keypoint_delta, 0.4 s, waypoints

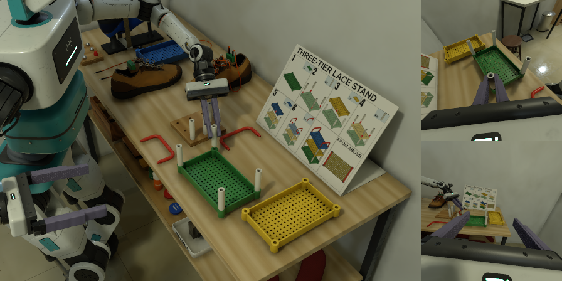R -260 694 670, 88 16 44, 45 -1 -89, 128. L 3 878 1081, 16 63 -76, -98 0 -20, 15. Camera 979, -1 64 77, 100 1 0

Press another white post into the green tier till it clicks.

R500500500500500500500500500 L501517501513501504484502498
